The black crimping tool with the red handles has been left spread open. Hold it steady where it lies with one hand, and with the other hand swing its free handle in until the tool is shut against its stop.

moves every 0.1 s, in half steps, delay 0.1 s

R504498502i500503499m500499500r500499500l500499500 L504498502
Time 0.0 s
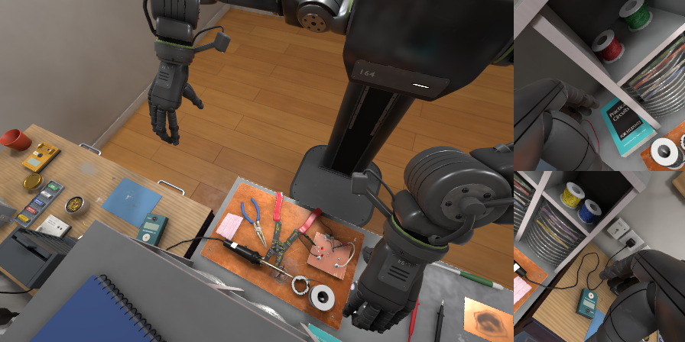C562 R456592327500600500456500410080t513490603i518589604m503590605r489590602l476588586e458569421 L530604254500600500544500590080t513510603i518411604m503410605r489410602l476412586e617549275

Rm500486500r500490501l501489505
Rm500480501r500480503l498486506
Rm499485502r498480502l496482506
Rm499489503r498480500l497482504
Rm499489502r499481498l499482502
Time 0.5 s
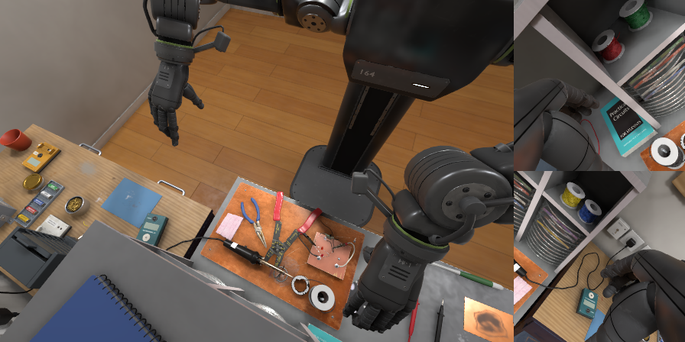C562 R456592327501600500456500410079t513490603i518592603m503572607r488570605l474571592e458569421 L531604254500600500544500590080t513510603i518411604m503410605r489410602l476412586e617549275

Rm500487500r501481496l503483500
Rm501486499r502482494l505484498
Rm501486498r503483493l506485497
Rm501487497r502484491l506486495
Rr502485490l506486494
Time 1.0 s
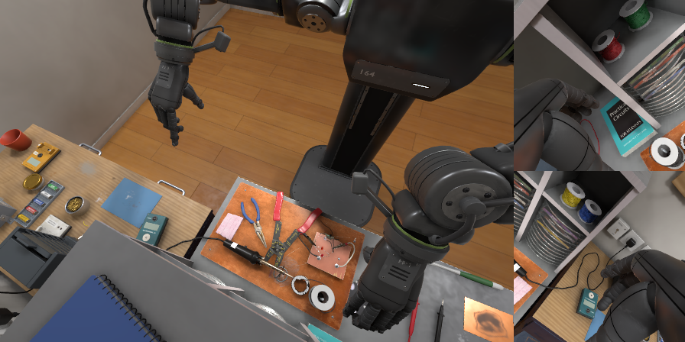C562 R456592327501600500456500410070t513489603i518592603m503552607r490542597l478545592e458569421 L531604254500600500544500590080t513510603i518411604m503410605r489410602l476412586e617549275

Rm500495499r502487489l506487492
Rr503488488l506488491
Rr501491488l504491492
Rr501494490l503494493
Rr500497492l502497494
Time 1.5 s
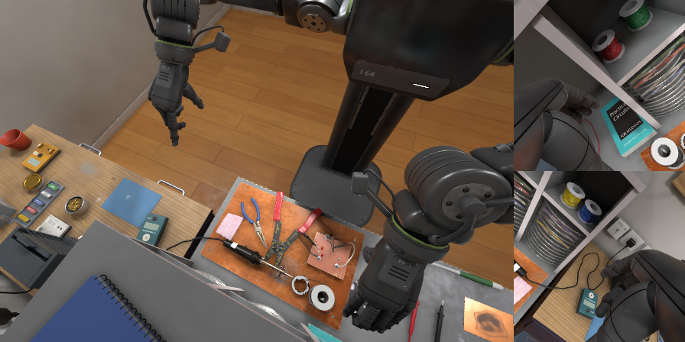C562 R456592327501600500456500410066t513490603i518592603m503546605r493523580l485526580e458569421 L531604254500600500544500590080t513510603i518411604m503410605r489410602l476412586e617549275

Rr500499494l502498495
R504498502r500500494l502499495
R506496502r500501495l502499495
Rr500501495l502499495
Rr499502495l502499495
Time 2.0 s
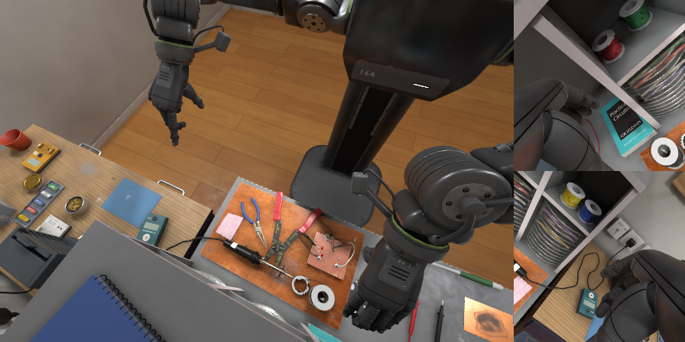C562 R456592328501600500456500410066t513490603i518592603m503546605r493521570l485523572e458569421 L531604254500600500544500590080t513510603i518411604m503410605r489410602l476412586e617549275

Rr499502495l502500495
Rr499502495l502500495
Rr500502495l502500495
Rr500502495l502500495 Lt501500500
Rr500503496l501501495 Lt517490502i501494498m500497500r500499500
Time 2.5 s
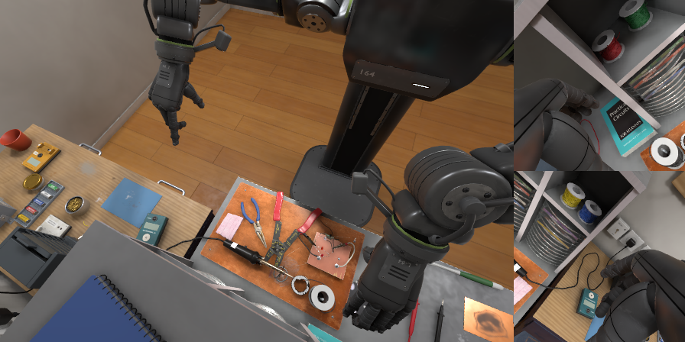C562 R456592328501600500456500410066t513489603i518592603m503546605r493524561l485523565e458569421 L531604254500600500544500590080t513510603i518411604m503410605r489410602l476412586e617549275

Rr499503496l501501495 Lt542465496i502486493m500488497r499493497l499498499
Rl501501495 Lt550440481i504473482m500473491r498487494l496494495
Rl501501495 Lt530424465i504475481m500468484r497475485l493489491
Rl501502495 Lt496432462m500474484r497481488l492488488
Rl501502496 Lm500488491r498483487l494491491
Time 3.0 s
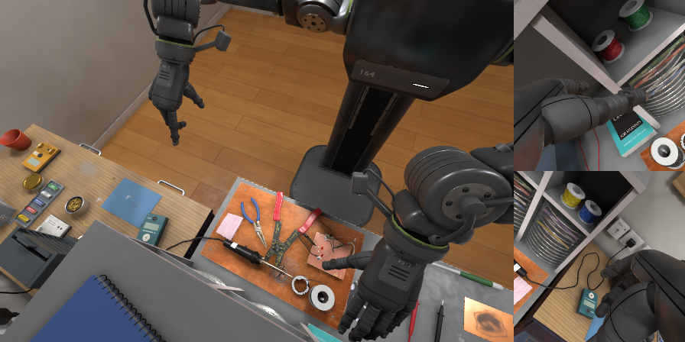C562 R456592328501600500456500410066t513489603i518592603m503546605r492528556l485524557e458569421 L531604254500600500544500590048t568444580i522386589m503380594r487391593l472406581e617549275

Rl500502496 Lt486482490i500497497m500495495
Rl500502496 Lt494498500i497508507m500505504r499497498
Rl500502496 Lt496512508i492533519m500538518r501524514l499506504
Rl500503496 Lt489524510i492560521m500577504r503566512l504537511
Rl500503497 Lt480534505i496561512m502580473r506582480l511562494
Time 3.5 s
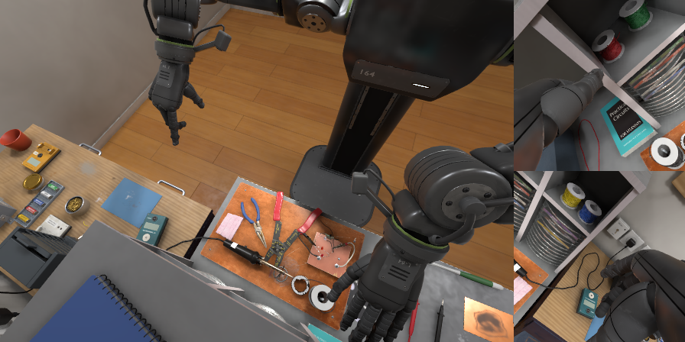C562 R456592328501600500456500410066t513489603i518592603m503546605r492528556l484527551e458569421 L531604254500600500544500590010t547421570i516402600m503394601r486393594l468405580e617549275

Rl500503497 Lt473537496i500546501m503552458r505560457l513558469
Rl499503497 Li501523497r503524460l515528462
Lt489513496l507505479
Lt494505498i500503499m500501496r500500498l499499493
R506502500 L502502505t498502498i500503499r500500499l500500497
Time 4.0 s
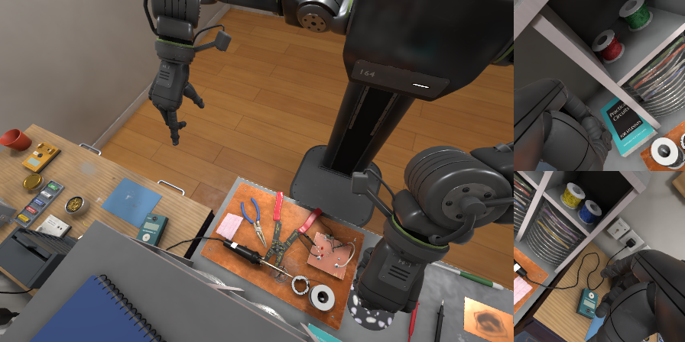C562 R456592328501600500456500410066t513489603i518592603m503546605r492528556l483531546e458569421 L531604254500600500544500590000t520461569i514457605m506463564r491466557l482468553e617549275

R524516499499500497500 L504512521497502503500r500500499
R546534497499500493500 L507526542494506504500t499501499
R571554495498500488500 L510540565493508506500
R587570492500500485500 L512552581491510507500
R594580491499500482500 L511558589491512507500e488512497
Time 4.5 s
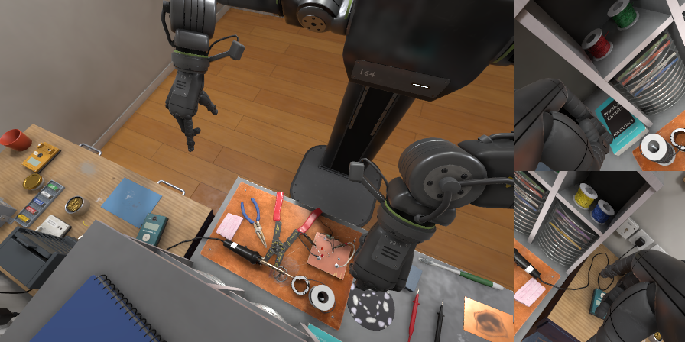C562 R464598327505600499455502411066t513489603i518592603m503546605r492528556l482531546e458570421 L531609261498600497547504588000t518463567i514460605m505463562r491466556l482468550e618550274

R596584492499500482500e493506484 L511564591490512509500e475500503
R594588493497500481500 L511566591491512507500e465500505
R593592495498500480500 L511568591491512507500e453500509
R591596494498500480500 L512572587491512507500e444508510
R587598494499500482500e487502453 L514574583491512507500e438518509
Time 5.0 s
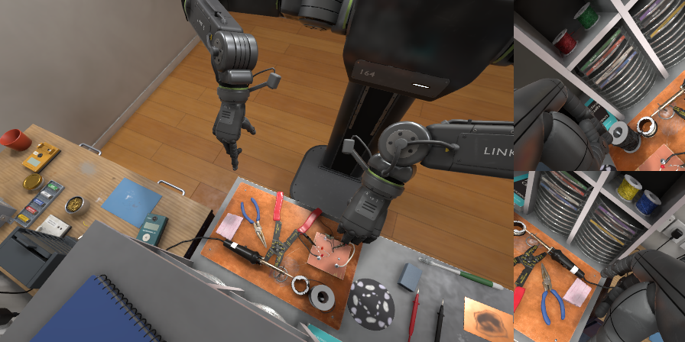C562 R484617325518598499456507411066t513489603i518592603m503546605r492528556l482531546e457571417 L532623280492599489554514583000t518463567i514460605m505463562r491466556l482468550e613551275

R580602494499500482500e485512446 L513578579491512507500e433534510
R576604494497500481500 L510582575490512509500e429552510
R568608493497500481500 L509588568490512509500e431568511
R560610496497500481500 L509588562490512509500e423552520
R545598497498500484500 L508580549491510507500e418530531
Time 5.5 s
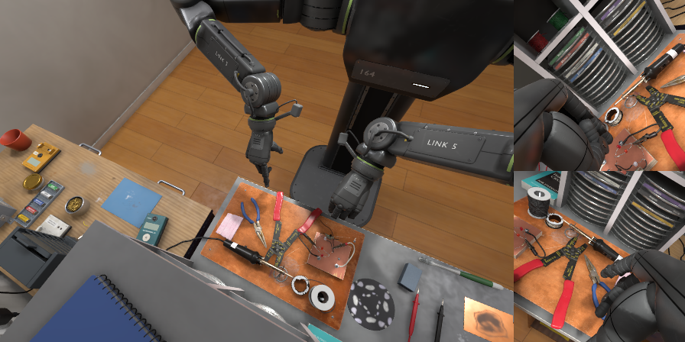C562 R500639324530595498457512411066t513489603i518592603m503546605r492528556l482531546e454573406 L534641295485597482560523577000t518463567i514460605m505463562r491466556l482468550e599559276

R530580499498500488500 L506564533494508504500e424512538
R517548500 L505538519497504503500e449504529
hold
R504506500500500500500
R502500501
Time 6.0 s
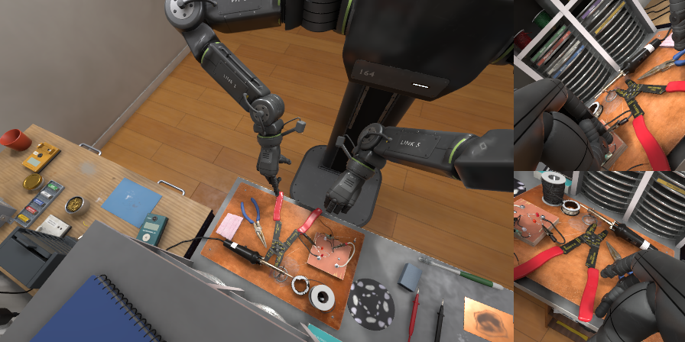C562 R505652324537593497457514411066t513489603i518592603m503545605r492528556l482531546e453577398 L534651301482596479562528573000t518463567i514460605m505463562r491466556l482468550e585563282

hold
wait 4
L504498502
hold
hold
R501500498 L501500498
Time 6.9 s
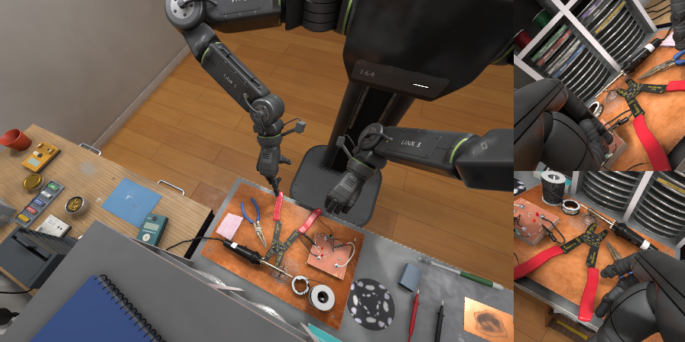C562 R505652324537593497457514411066t513489603i518592603m503545605r492528556l482531546e454577398 L534651301482596479562528573000t518463567i514460605m505463562r491466556l482468550e585563282

R494512489 L492512488e507516492
R487526479500502500500 L484524476500502500500e516538487
R484542476 L481540473e524554479
R486550477500502500500 L483552474500504500500e525570480
R489558485500502500500 L488560482
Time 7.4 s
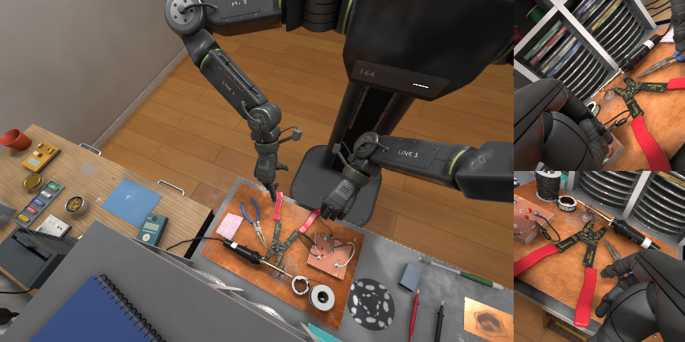C562 R503657320537593497457514411066t513489603i518592603m503545605r492528556l482531546e453578395 L531656297482596480563527573000t518463567i514460605m505463562r491466556l482468550e587567280

R493558491 L492562488e524580488
R497552497 L498552495e522576494
R501542498499502502500 L501540498e525560493
R503532499 L502530501e519546497
R502524501 L502522501e513534499
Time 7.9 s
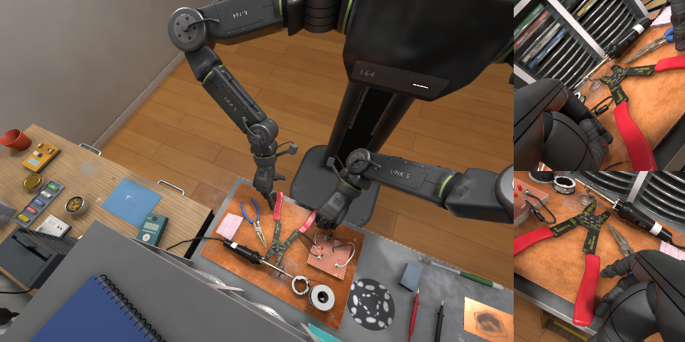C562 R501668318537593497456514411066t513489603i518592603m503545605r492528556l482531546e454584390 L530667295482596480564527572000t518463567i514460605m505463562r491466556l482468550e592583278

R502514501 L502514501e509522499
R502508501500500500500
Rm500504502
Rm500507503
R503504503i501500500m499510504
Ri501499500m499513505
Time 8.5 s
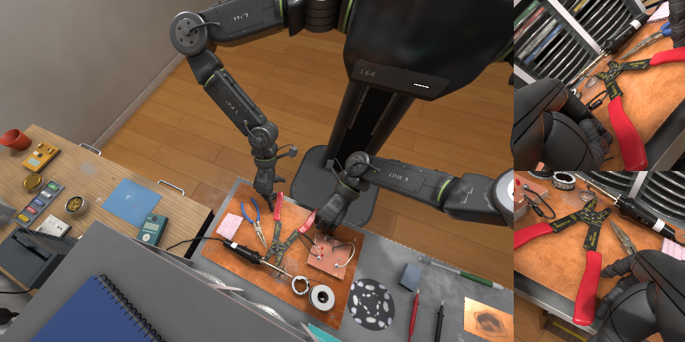C562 R501670318536593496456514411065t513489603i518592603m504543603r492528556l482531546e454586389 L530670295482596480564527572000t518463567i514460605m505463562r491466556l482468550e594587278

R504504500m499514506 L500502500
R508508497m498514506 L499508497500502500500e506514500
R509508493i500499501m498514506 L496510500e511522500
R511508494501498498500i499493503m499515506 L494510504e510528502
R513508495501496498500i499492503m500516506 L491506507i500501500e505526504
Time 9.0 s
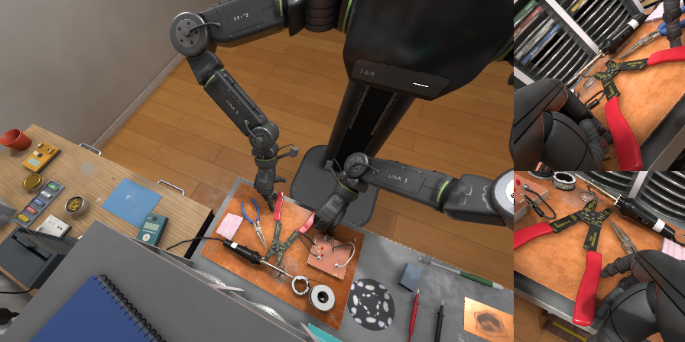C562 R501670318536593496455514412065t513489603i518591603m503544604r492528556l482531546e454586388 L529671295482596480564527571000t518463567i514460605m505463562r491466556l482468550e594589278

R514508497i499490503m501516506 L485504511e502526505
R516508498501494498500i501492503m502517506 L480504518e498532510
Ri504495502 L474504526i500499500e497540514
R516508498i506497501 L469504535e495546517
Ri509500500m501516506 L467504538e494552521
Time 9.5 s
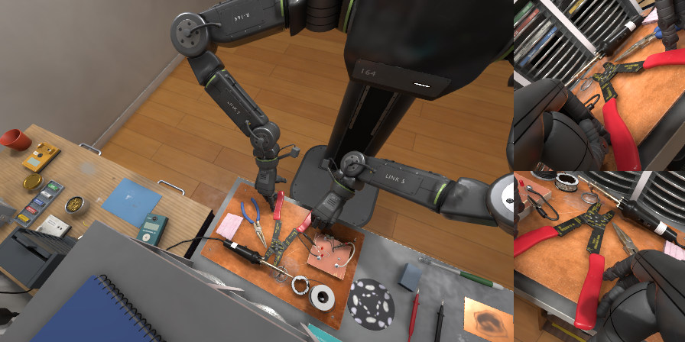C562 R502670318535594496456513411065t513489603i515590604m504544604r492528556l482531546e454586388 L527671297482596479564528572000t518463567i515461604m505463562r491466556l482468550e596594278

R517508496i511501500m500515506 L467504538e489546521
Ri511502499m499514506 L467502538i500498501e469522522
Ri512503499m498512506 L463502537e449496525
Ri512504498m497511505 L461504536e440482525
Ri512506497m498510505 L460504534e444486527
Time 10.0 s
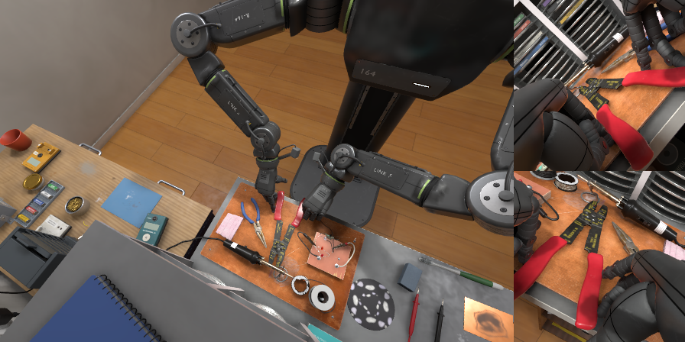C562 R502670317535594496456513411066t513489603i518591603m503545603r492528556l482531546e455586387 L521671303482596479564528572000t518463568i515464603m505463562r491466556l482468550e593600282

Ri511506497m499509505 L461504532i499495502e452496528
R513508499i508502499m501507505 L461504527i499494502e462502525
Ri504497501m502505504 L464504524
Rm503504504 L471504518i499493502
Rm503503504 L478504517i499493502
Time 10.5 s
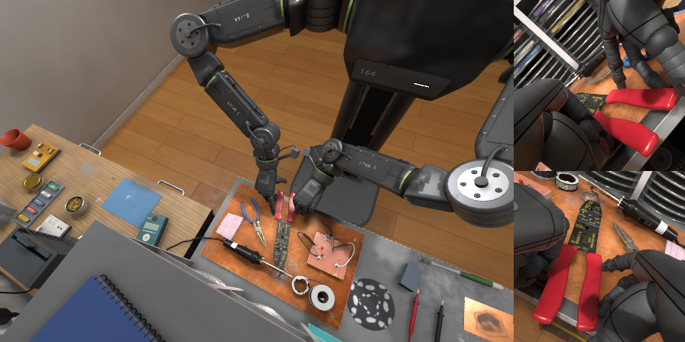C562 R502670317535594497456513411068t513489603i522597601m503544603r492528556l482531546e455586387 L516671307482596479564528572000t518464568i515465603m505463562r491466556l482468550e585598286

L481504516501502503500
Ri504498501m501505505 Li499492503
Rm500509506 Li499491503
Rm497513507
Rm495518507 Li498490503
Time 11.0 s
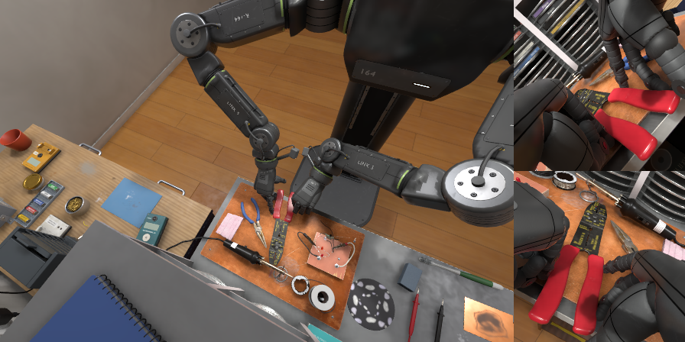C562 R501670318535594496456513411066t513490603i520597601m504540603r492528556l482531546e454586388 L515671307482596478564528572000t518464568i515464603m505463562r491466556l482468550e584598286

R516504498m494518507 L489502511
R504502500m494518507 L499500502i498489503
R495498502m498519506 L504494495e503486493
R490490503m502519506 L507484492i498489503e500470489
R489472506m502519506e497488529 L512466492i498489503e487442490
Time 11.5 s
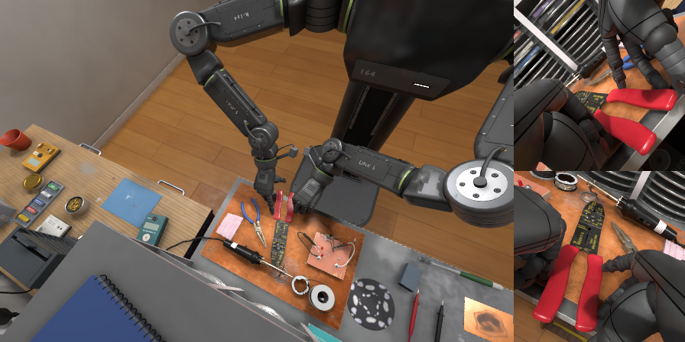C562 R501670318536593497457514411069t513489603i523598600m502546604r492528556l482531546e454585388 L515671307481596479564528572000t518463568i515461604m505463562r491466556l482468550e584598286

R487448512i502498501m504514505e497480544 L519442495i499491502e478406491
R480422522m504501502 L533420494i500501500e478374491
R470402535m500488497 L551402493i501506498
R458396550m498486496 L569398489i501507498e507352492
R447400561m498489496 L586402485e524356495
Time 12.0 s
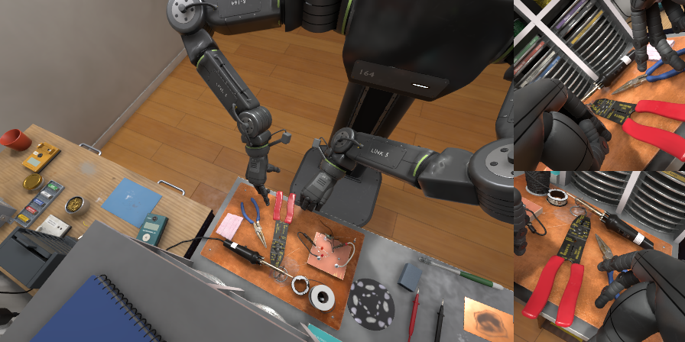C562 R496656322537593497458514410072t513489603i526595602m505554608r492528556l482531546e454580399 L521656305481596480564528571000t518463567i514457605m505463562r491466556l482468550e582579283

R442412567 L593412484i500503499e533368498
R445428566 L591428483i500501500e545396497
R456448555 L574448487e543426494
R476470533 L547470491
hold
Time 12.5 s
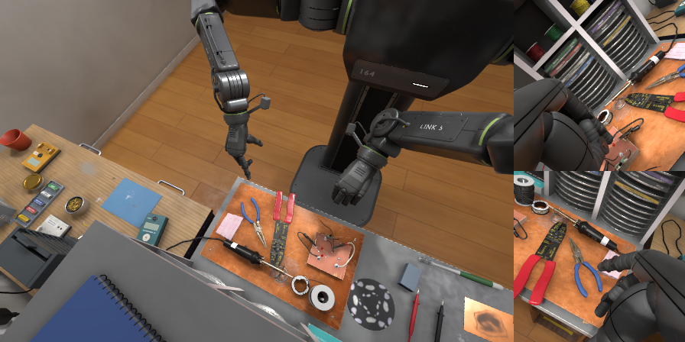C562 R484640334537593497458514410069t513489603i526595602m504546606r492528556l482531546e461578426 L538640303481596479564528571000t518463567i514460605m505463562r491466556l482468550e589554282

R498496504
hold
hold
hold
hold
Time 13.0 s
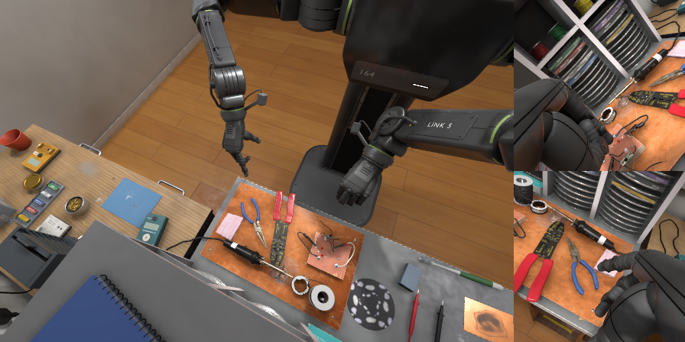C562 R483639335537593497458514410068t513489603i526595602m504546606r492528556l482531546e462578429 L539639302481596479564528571000t518463567i514460605m505463562r491466556l482468550e591552282

hold
hold
hold
L504500502
hold
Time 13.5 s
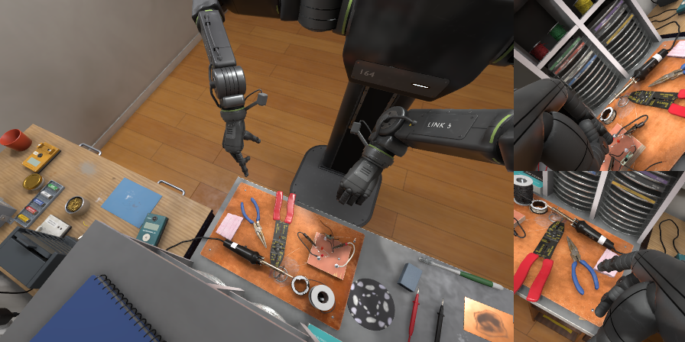C562 R483639335537593497458514410068t513489603i526595602m504546606r492528556l482531546e462578429 L539639302481596479564528571000t518463567i514460605m505463562r491466556l482468550e591552282

hold
hold
hold
hold
hold
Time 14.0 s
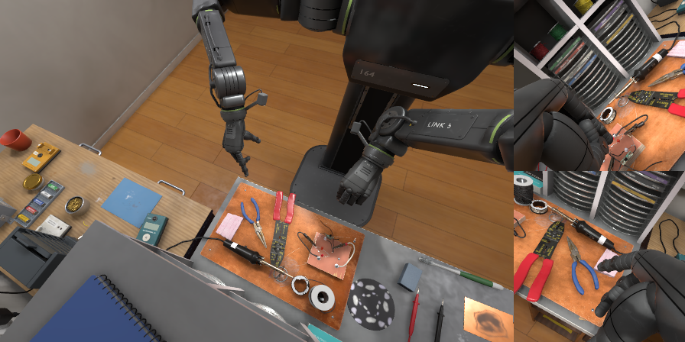C562 R483639335537593497458514410068t513489603i526595602m504546606r492528556l482531546e462578429 L540639302481596479564528571000t518463567i514460605m505463562r491466556l482468550e591552282

done
